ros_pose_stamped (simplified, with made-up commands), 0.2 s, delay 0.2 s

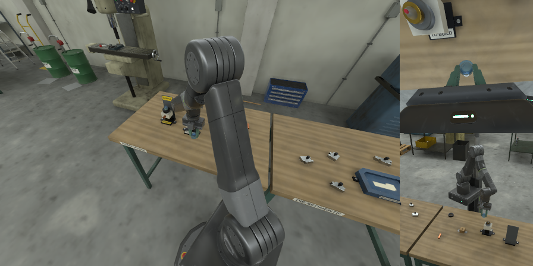R 331 444 942, 0 -1 -100, 31 -95 0, 29. Base. Camera -106 53 1531, 56 44 -70, 62 -78 0
pose: {position: {x: 0.3314, y: 0.4439, z: 0.9418}, orientation: {x: 0.987, y: 0.158, z: 0.000, w: 0.003}}
gripper: {position: 0.0292}
base: {forward: 0.0000, left: 0.0000, turn_left: 0.000}

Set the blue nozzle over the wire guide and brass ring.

pose: {position: {x: 0.3813, y: 0.5018, z: 1.0034}, orientation: {x: 0.987, y: 0.158, z: 0.000, w: 0.003}}
gripper: {position: 0.0243}
base: {forward: -0.0001, left: -0.0001, turn_left: 0.000}
